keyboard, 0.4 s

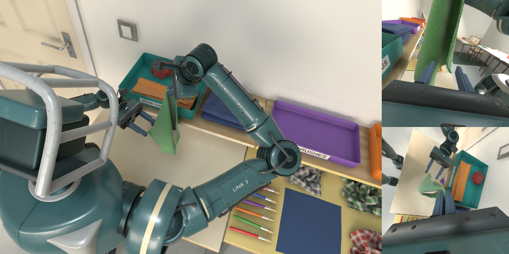R -17 591 583, -33 87 37, -17 -44 88, 3. L -99 807 598, 84 13 -53, -54 0 -84, 51. Base. Camera 1167, 5 80 60, 100 -7 0

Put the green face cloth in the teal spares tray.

R> z2 L> d5 f1 s3
